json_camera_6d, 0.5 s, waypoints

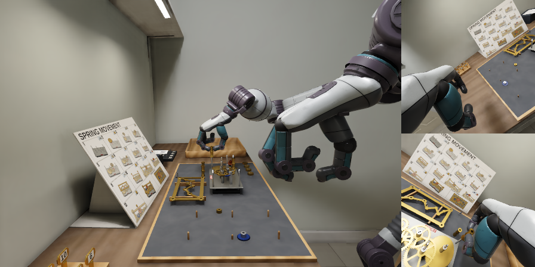R 43 73 1025, -3 98 20, -99 -5 9, 2, tips 24 40 133, 27 70 136, 9 56 79. L 169 78 393, 3 99 16, 99 -1 -11, 19, tips 24 -31 133, 25 -85 135, 9 -55 93. Base. Camera 357, -3 -99 -16
{"right": {"position": [0.043, 0.073, 1.025], "rotation": [-0.098, 0.201, -0.975, -0.995, -0.046, 0.090], "gripper": 0.002, "thumb": [0.024, 0.040, 0.133], "index": [0.027, 0.070, 0.136], "middle": [0.009, 0.056, 0.079]}, "left": {"position": [0.169, 0.078, 0.393], "rotation": [0.108, -0.162, 0.981, 0.994, -0.015, -0.112], "gripper": 0.019, "thumb": [0.024, -0.031, 0.133], "index": [0.025, -0.085, 0.135], "middle": [0.009, -0.055, 0.093]}, "base": [0.000, 0.000, 0.000]}

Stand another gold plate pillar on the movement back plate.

{"right": {"position": [0.044, 0.084, 1.027], "rotation": [-0.096, 0.204, -0.974, -0.995, -0.045, 0.089], "gripper": 0.000, "thumb": [0.025, 0.043, 0.132], "index": [0.028, 0.066, 0.133], "middle": [0.009, 0.056, 0.080]}, "left": {"position": [0.169, 0.078, 0.392], "rotation": [0.107, -0.161, 0.981, 0.994, -0.016, -0.111], "gripper": 0.019, "thumb": [0.024, -0.030, 0.133], "index": [0.026, -0.085, 0.135], "middle": [0.009, -0.054, 0.092]}, "base": [0.000, 0.000, 0.000]}
